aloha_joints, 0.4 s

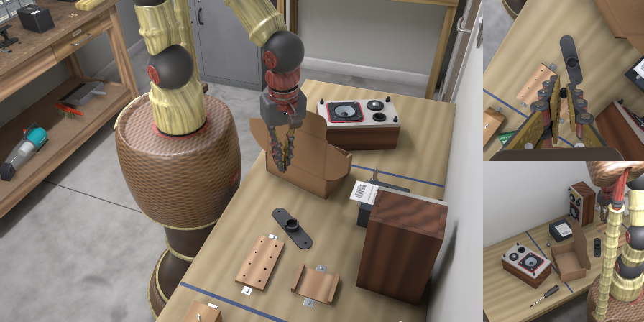R joints 22 -9 28 111 -1 49 -152, 425 -159 259, 0 -1 -100, 76 65 -1, 8. Torso joints 286. Base. Camera 692 -876 935, -35 66 -66, 91 41 -7
[0.377, -0.153, 0.497, 1.933, -0.017, 0.860, -2.645, 0.06, 0.286, 0.000, 0.000, 0.000]

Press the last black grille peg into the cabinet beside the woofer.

[0.161, -0.235, 0.405, 1.922, -0.001, 1.060, -2.614, 0.05, 0.286, 0.000, 0.000, 0.000]
